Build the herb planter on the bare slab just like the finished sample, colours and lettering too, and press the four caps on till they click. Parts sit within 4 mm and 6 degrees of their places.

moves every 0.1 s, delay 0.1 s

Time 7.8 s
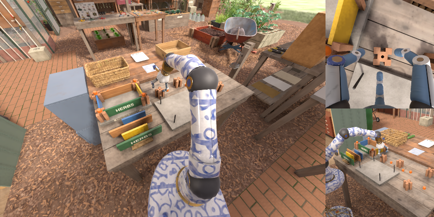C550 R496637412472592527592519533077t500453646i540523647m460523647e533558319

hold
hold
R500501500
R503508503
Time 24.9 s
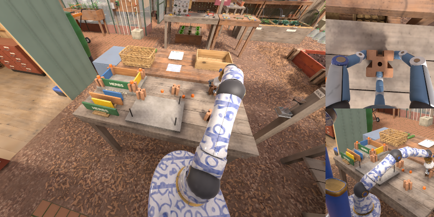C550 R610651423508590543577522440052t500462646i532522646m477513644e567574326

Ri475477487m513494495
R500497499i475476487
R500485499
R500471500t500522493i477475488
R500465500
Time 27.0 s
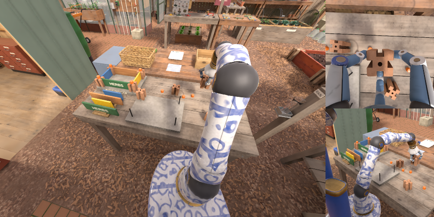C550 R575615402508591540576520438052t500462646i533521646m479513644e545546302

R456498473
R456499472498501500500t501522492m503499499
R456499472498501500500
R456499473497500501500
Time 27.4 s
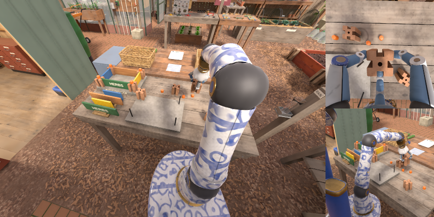C550 R556615390509592538575519436052t500462646i533521646m479513644e538539289

R456499473497500501500
R457499474
R461499476498501500500
R472506483
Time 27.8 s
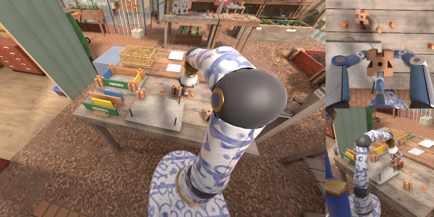C550 R537615379508593535574518435052t500462646i533521646m479513644e535536279

R484512490
R494509496
R498502498
hold
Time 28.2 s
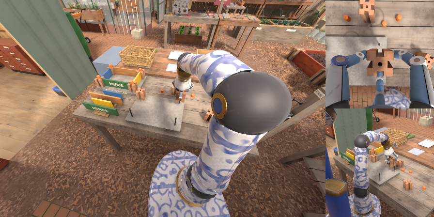C550 R531618376508594534574517435052t500462646i533521646m479513645e535536276

R500498500
R501498502t501522493m502499500
R502500510499500500500
R503501519
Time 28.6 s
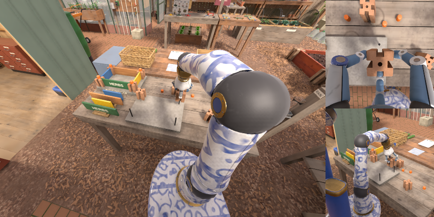C550 R531618376508594534574517435052t500462646i533521646m478513645e534536276

R504502524499501501500
R504502523
R503504515
R501507507
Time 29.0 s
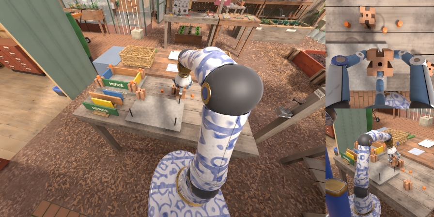C550 R533620386508594532573517434052t500462646i533521646m478513645e533538285

R501508502
R501508500500500500500
hold
R500500500
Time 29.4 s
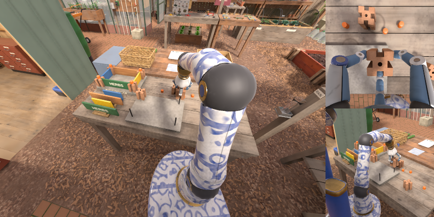C550 R533624387508594532573517434052t500462646i533521646m478513645e532539288

hold
hold
R500511499
R500524500
R500532500
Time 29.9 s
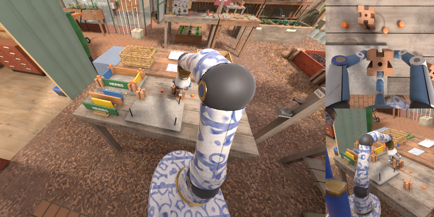C550 R533626387508594532573517434052t500462646i533521646m478513645e532539289

R500532500499500500500
R500529500
R500523500
R500512500
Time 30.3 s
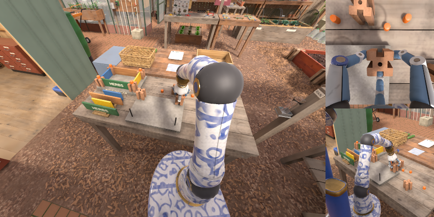C550 R533640387508595531573516434052t500462646i533521646m478513645e531542295

R500504500
R500500500500499500500
hold
hold
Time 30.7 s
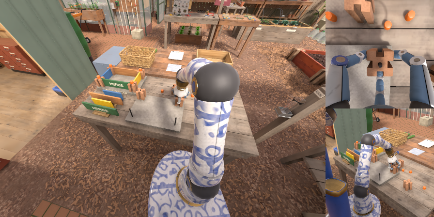C550 R533643387508595532573516434052t500462646i533521646m478513645e531543296

Rt501517495i479481491m501500500
Rt500506499i494493498
Rt500499500i501500500m499500500
R500501500i502500500m499501500
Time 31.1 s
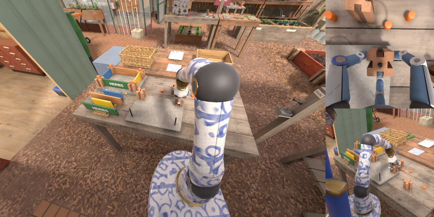C550 R533643387507595531574516434054t500461646i534522646m478513645e531542296

Rt500498500i502500500m498501500
Rt500498500i502500500m497502500
Rt500494500i505501500m492505501
Rt500492500i508502500m482510501
Rt500494500i506502500m479512501
Rt500499500i502500500m481511500
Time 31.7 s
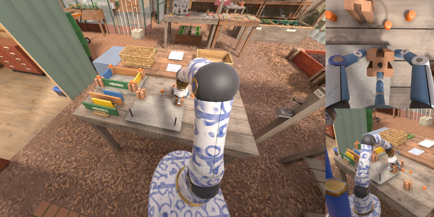C550 R533644387507595531574516434067t500455646i539524646m471517646e531543296

Ri499499500m494503500
Rm502499500
Rm505497500
hold
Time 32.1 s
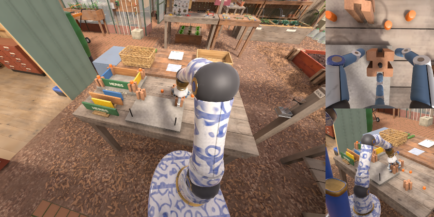C550 R533644387507595531574516434080t500453646i541524646m456525646e531543296

hold
R500487499
R500474499t500499500m500500501
R499465504500501500500
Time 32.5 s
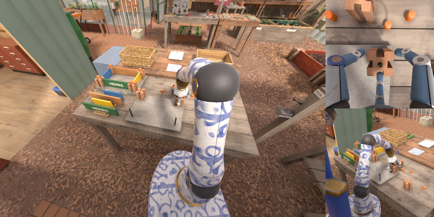C550 R533642387507595531574516434077t500454646i540524647m460523646e531542295

R498464513501502500500
R497475527502502500500
R497488540502503500500e498514528
R496497548502503500500e497520537
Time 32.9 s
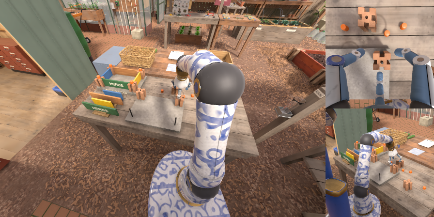C550 R532628393508594533572517433078t500453646i540524647m459524647e531542295

R496502548502503499500e495524539
R496510543502503499500
R496517538503503499500
R497518530
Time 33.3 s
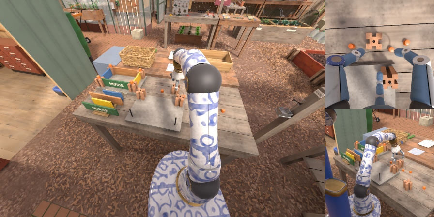C550 R531629412510594533569517430078t500453646i540524647m460523647e529552311

R498514521502502499500
R500508511
R500502503501500500500
hold
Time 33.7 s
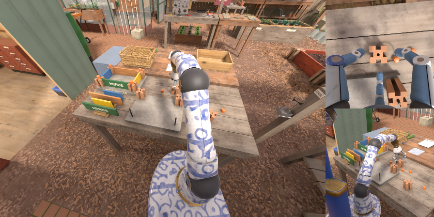C550 R530635421512593535567518428078t500453646i540524647m460523647e527559319

hold
R499511505
R500521509
R500526508
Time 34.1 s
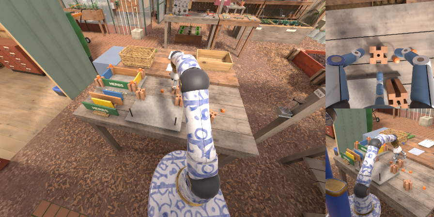C550 R530636422512593535567519428078t500453646i540524647m460523647e527560320

R500526503
R500524500
R500520500
R500511500
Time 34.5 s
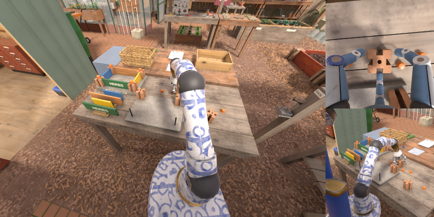C550 R530648424512593535567518428078t500453646i540524647m460523647e526564324

hold
R500500500
Rt500503500i498498500m502498499
Rt500508500i493496500m507496499
Rt500512500i490494500m510494499
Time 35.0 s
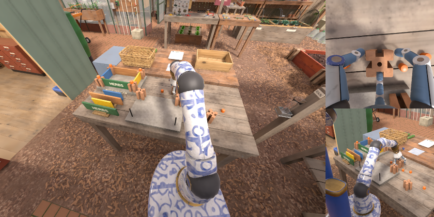C550 R530651424512593535567519429078t500453646i540524647m460523647e526565325

Rt500512500i490494500m510494500
Rt500499500i501500500m510494500
Rt500504499i494496498m503498499
Rt500514496i483489494m510494496
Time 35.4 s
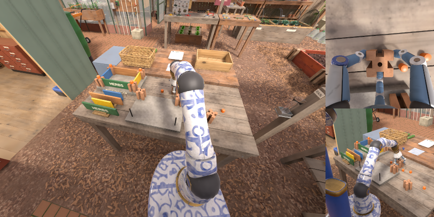C550 R530650424512593536567519429061t500460647i535521647m469518646e526565325

Rt500523493i473484489m518490492
Rt500524492i472481488m519489491
Ri474479488m514493494
Ri475478489
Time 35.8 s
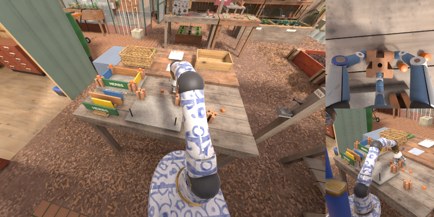C550 R530651424512593535567519429052t500462646i532522646m477513644e526565325

Ri475477488m513494495
R500497499i476476488
R500484499
R500470500i477475488
R500465499
R500469499t500523492i478474488m512495495
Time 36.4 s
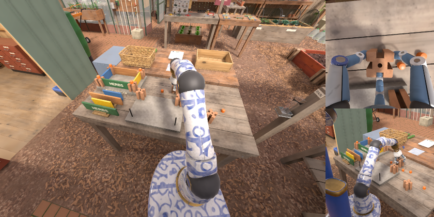C550 R530645424512593535567518428052t500462646i532522646m478512644e526564323

R500481499
R500492500t500522493i479474488m511496496
hold
hold
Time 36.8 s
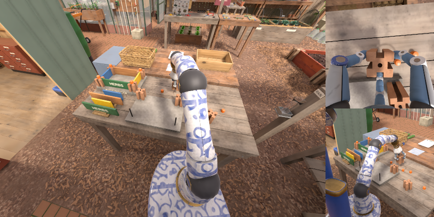C550 R530637424512593535567519429052t500462646i532521646m478513644e527562321

R501490491500495500500i478473488m509496497
R501481481500489499500
R502472472499485499500
R502469468498483498500i478473487m507497497
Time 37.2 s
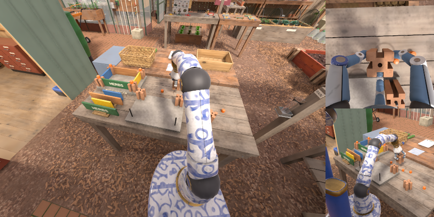C550 R530633420510593536573518434052t500462646i533520646m479513644e528557317

R502468467498481498500
R502468466498481498500
R502471466499481498500i478472487m506497498
R502476466499481497500
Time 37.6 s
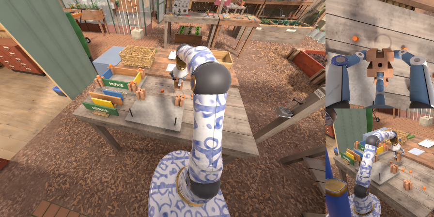C550 R530620407503593536588515455052t500462646i533520646m479513644e533546303

R502481465499481496500
R502486465499482495500t501522493m505497498
R502492464500482494500
R501496464501482494500
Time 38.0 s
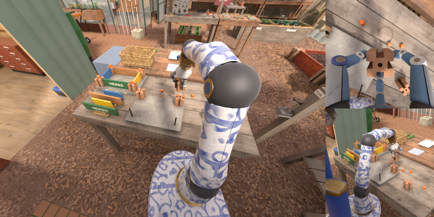C550 R531612392498593536598509481052t500462646i533520646m479513644e536539289

R501498464500482495500t501523492i478473487m504498498
R502498464499482496500
R502499465498482496500
R501499465497481497500
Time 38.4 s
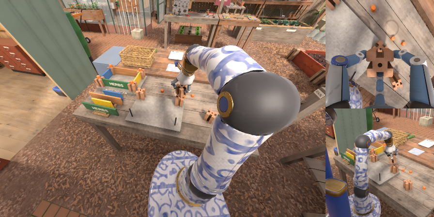C550 R531611379496593537600502505052t500462646i533520646m479513644e537535274

R502499465496481499500
R502499466496482500500t501523493m503498499
R502500467495482500500
R502502468494482501500
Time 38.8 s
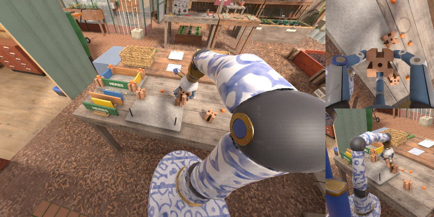C550 R532611362489594531594499535052t500462646i533520646m479513644e537534262

R502504469494482503500
R502507470494482504500
R502509471494482505500
R502511474494484505500
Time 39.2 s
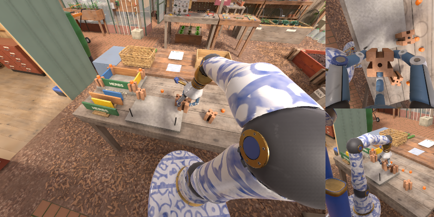C550 R532614348480596520581505559052t500462646i533520646m478513644e538534256

R501510479495487504500
R501507485496491504500
R501503492498495502500
hold
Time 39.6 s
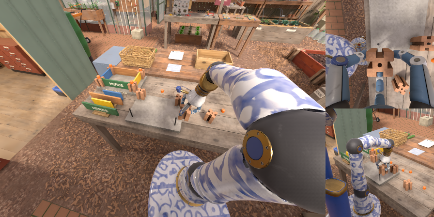C550 R533618338471595508567514573052t500462646i533520646m478513644e538534256

hold
hold
R487501504499501499500
R474503507499502498500
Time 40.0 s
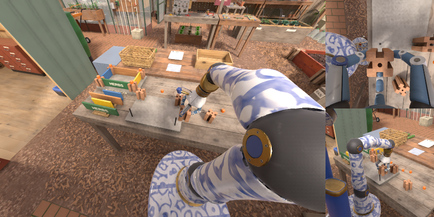C550 R532619338470595507566515574052t500462646i533520646m478513644e538534256

R473505507
R482506505500501499500
R491509502
R496510500
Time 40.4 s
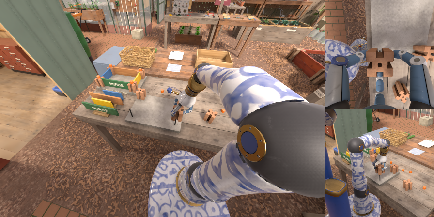C550 R523622341473596507568514572052t500462646i533520646m478513644e538534259

R500506500500500500500
R501501500
hold
Rt501523492m502498499
R500500500
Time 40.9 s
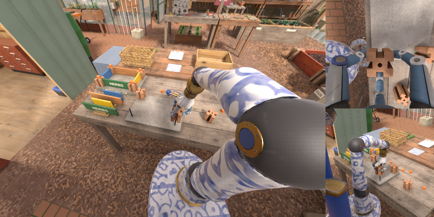C550 R522625341473596507568514572052t500462646i533520646m478513644e538534260

R500511500
R500523500
R500531500
R500532500
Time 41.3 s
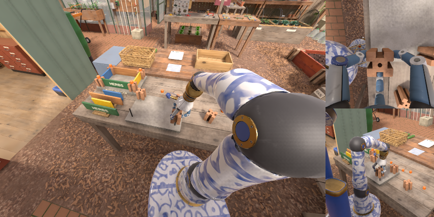C550 R522632341473596506568514572052t500462646i533520646m478513644e538534262

R500528500501500500500
R501522500
R501512500
hold
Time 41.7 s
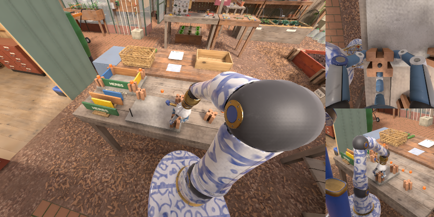C550 R522643341473596507568514572052t500461646i533520646m478513644e538535269

hold
R500500500
Rt501518495i480482491m501499500
Rt500506499i494493498
Rt500499500i501500500m499500500
R500501500t500499500i502500500m499501500
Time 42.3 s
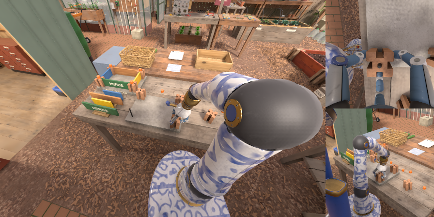C550 R522643341473596507568514572053t500461646i533521646m478513645e538535270

Rt500498500i502500500m498501500
Rt500498500i502500500m497502500
Rt500495500i505501500m492505501
Rt500493500i507502500m482511502
Rt500495500m480512501
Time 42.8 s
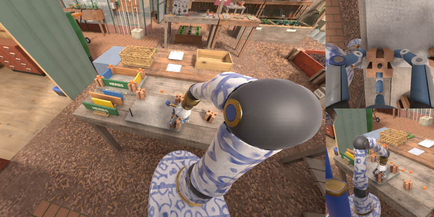C550 R522644341473596507568514572063t500456646i537522646m474515645e538535270

Rt500499500i502501500m482511500
Ri499499500m495503500
Rm502499501
Rt500501500
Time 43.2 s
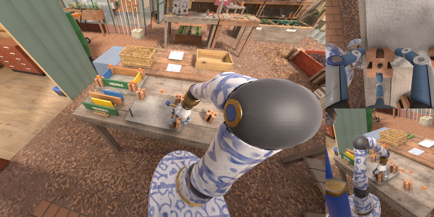C550 R522644341473596507568514572080t500453646i541523646m456525646e538535270

hold
hold
R501484500
R503470500500501499500t500499500i501501500
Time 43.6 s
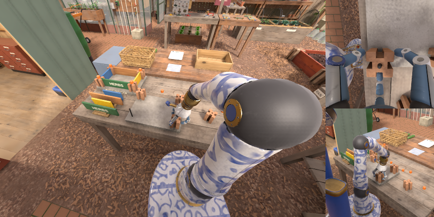C550 R522643340473596507568514572076t500454646i540523646m460523647e538535270

R508469500501507497500m499500500
R513477502501512496500
R516487503501516495500
R517495504502518495500
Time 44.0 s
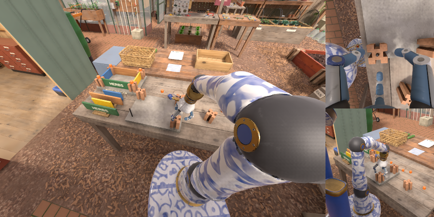C550 R526632341478597511577510564078t500453646i541524646m459523647e538534261

R517499504502518496500
R518500504502518496500
R519500504502519497500
R518500504502519498500
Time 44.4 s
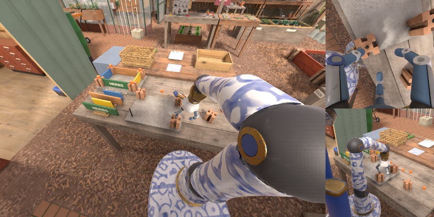C550 R534631343488597519591503541078t500453646i541524646m459523647e538534258

R518500503502519499500
R518500504502519500500
R519500504502519500500
R519500504502518500500
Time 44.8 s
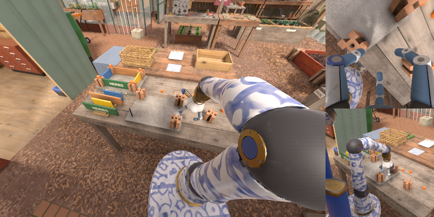C550 R543631345495597524599502513078t500453646i541524646m459523647e537534257

R519500504502518500500
R519500505502519500500
R518500505501519501500
R519499504501519502500
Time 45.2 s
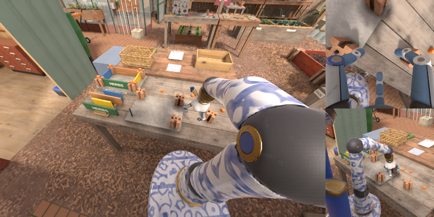C550 R551631347501596527599503485078t500453646i541524646m459523647e537534257

R519499504501519502500
R519500504501518502500
R519501505501518502500
R519501505502519501500
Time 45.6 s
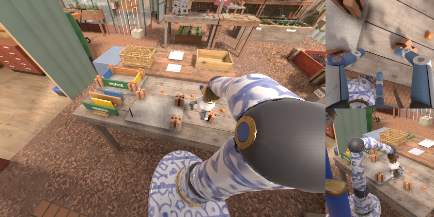C550 R559631349505596528591507459078t500453646i541524646m459523647e538534260

R519502504502519501500
R519502504503519501500
R519503504503519501500
R519503504503518500500
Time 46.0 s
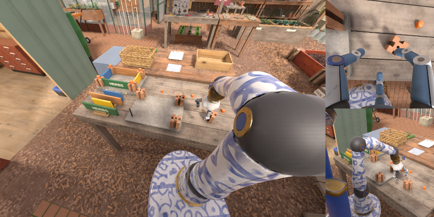C550 R568632351511595529575511435078t500453646i541524646m459523647e538534263

R518503505503518500500
R518504505503519500500
R518504504504518499500
R518503504504517499500
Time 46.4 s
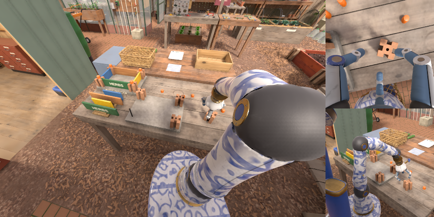C550 R575633352517594529557515419078t500453646i541524646m459523647e540534267

R514503503503514500500
R510502502502510500500
R506501501501506499500
hold
